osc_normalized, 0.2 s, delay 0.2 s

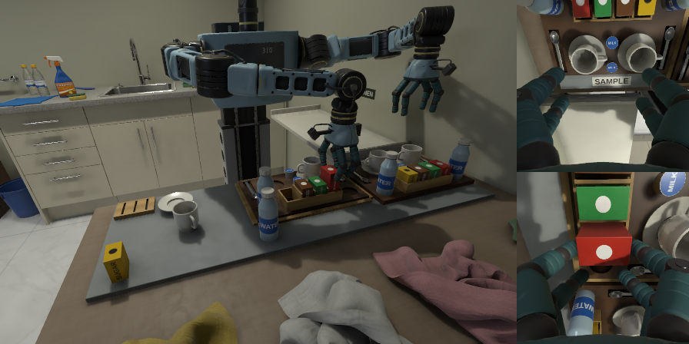R 450 116 99, -1 -1 -100, -100 -1 1, 46, tips 18 -30 131, 19 32 131, -19 24 131, -19 -24 131. L 390 398 222, 0 0 -100, -5 -100 0, 79, tips 19 48 131, 19 -47 132, -19 -48 131, -19 48 131. Base. Camera 984 -259 420, -86 25 -45, 30 95 -4

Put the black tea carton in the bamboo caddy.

[0.000, 0.000, 0.000, 0.000, 0.000, 0.000, 0.43, 0.000, -0.007, 0.002, 0.000, 0.000, 0.000, 0.000, 0.008, 0.000, 0.000, -0.008, 0.000, 0.000, 0.000, 0.000, 0.000, 0.000, 0.000, -0.42, 0.000, 0.000, 0.000, 0.000, 0.000, 0.000, 0.000, 0.000, 0.000, 0.000, 0.000, 0.000, 0.000, 0.000, 0.000]
